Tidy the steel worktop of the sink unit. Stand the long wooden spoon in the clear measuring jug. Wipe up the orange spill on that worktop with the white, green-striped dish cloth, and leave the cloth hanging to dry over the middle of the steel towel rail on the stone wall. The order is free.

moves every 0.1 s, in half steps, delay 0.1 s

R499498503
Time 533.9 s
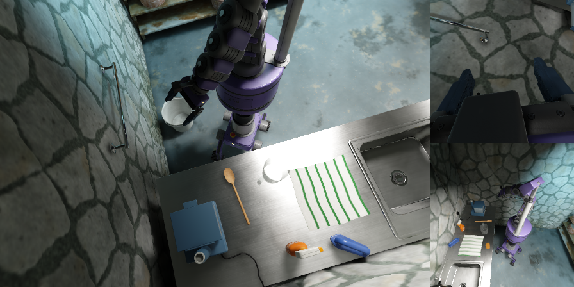C571 R452680338436573475558524422094e515597395

B498499505
B494497517
B488494532
B483491546
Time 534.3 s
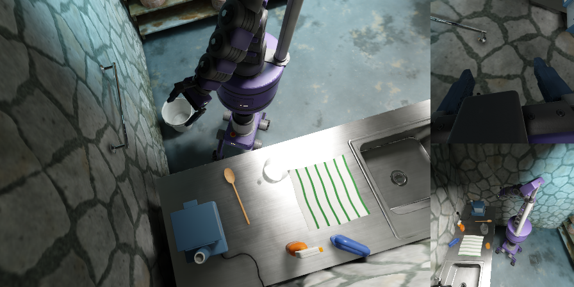C571 R455680337437573473560525424094e515597396

B479489558
B477487566
B475486569
B476487567
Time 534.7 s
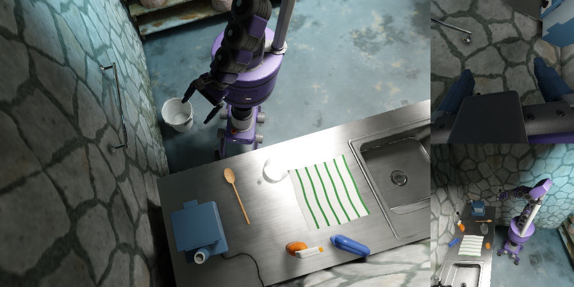C571 R471680338443573462573525436094e519597406

B478488561
B481490552
B486493539
B492496524
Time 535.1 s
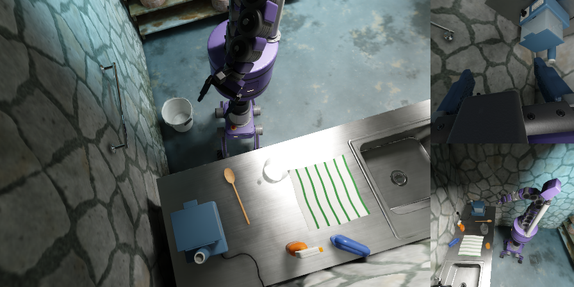C571 R485680341450573453583524450094e521597416

hold
hold
hold
hold
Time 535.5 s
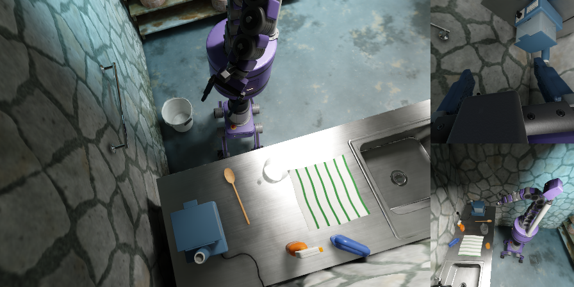C571 R487680341452573451584524452094e522597419

hold
hold
hold
R502500500500502498500
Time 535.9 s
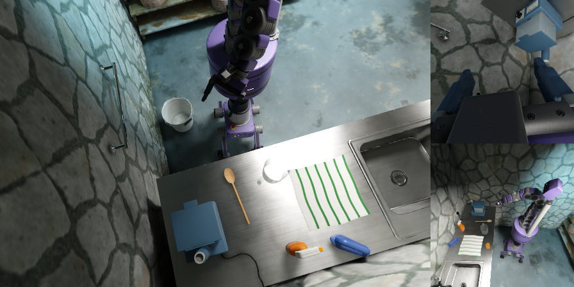C571 R487680341451573451584524452094e522597419

R506508497497506492500
R513516490494512485500
R518524486491518477500
R526532479488526469500
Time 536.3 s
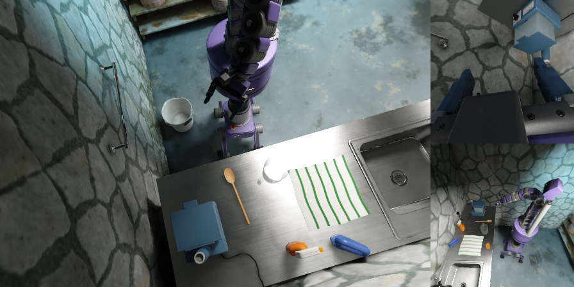C571 R490683339454575452583516446094e522598416

R533538474488532463500
R537544470487536459500
R539550467487544455500e483516444
R542554465486550451500
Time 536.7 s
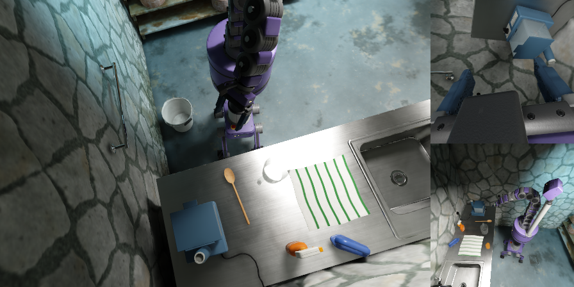C571 R497692332465582456567489426094e521600407

R544554463488556447500
R542556459488562445500
R539556455490566445500
R537558455492568445500
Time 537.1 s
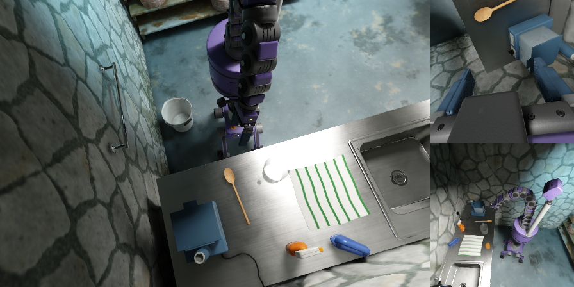C571 R507705323481590460519463409094e518605393

R533554454492572447500e474538435
R527552455494574450500e472540435
R521550455497572452500e475542438
R516550460497568454500e475544444
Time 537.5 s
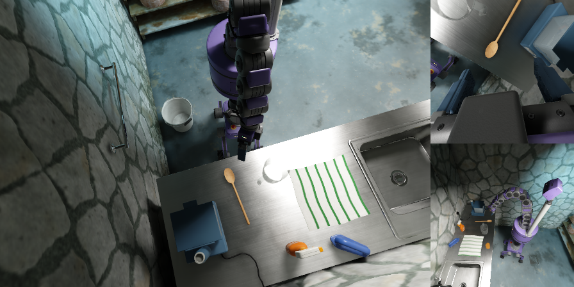C571 R514718312495593462455465418094e514613378

R510544461497566458500e476542450
R502540464500562464500e479540454
R498536468500554468500
R497530474499546474500
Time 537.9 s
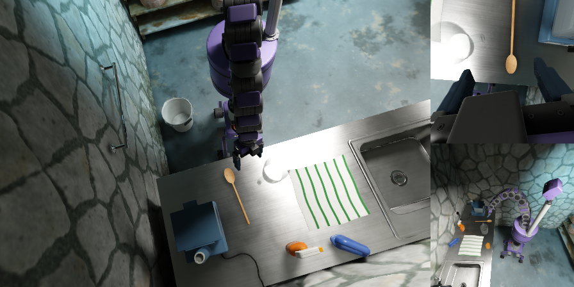C571 R516728303505592462414485451094e509622366

R496526482499538478500
R496520486500530484500
R497510490501520490500
R498502496500510496500
